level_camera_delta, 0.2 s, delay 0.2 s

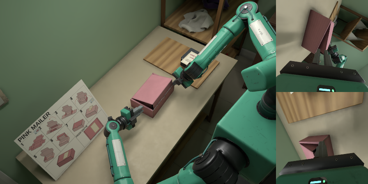R 142 1167 934, -39 86 33, 66 51 -56, 0. L -55 1151 750, 67 24 70, -5 -93 36, 14. Base. Camera 1253, -5 80 60, 100 6 0

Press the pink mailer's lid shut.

R499500507499500498500 L496498496500500500500 B500500500
